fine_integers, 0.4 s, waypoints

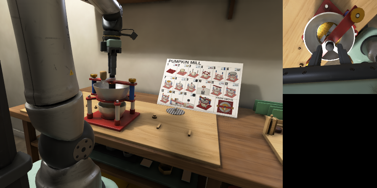R 360 90 1030, -1 0 -100, -71 -71 1, 36. Base. Camera -199 -274 1117, 89 37 -26, 39 -92 5
36006,8974,103037,28950,-12038,-190,3598,0,0,0

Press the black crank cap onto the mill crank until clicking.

33614,8983,109026,28947,-12038,-197,5998,0,14,0
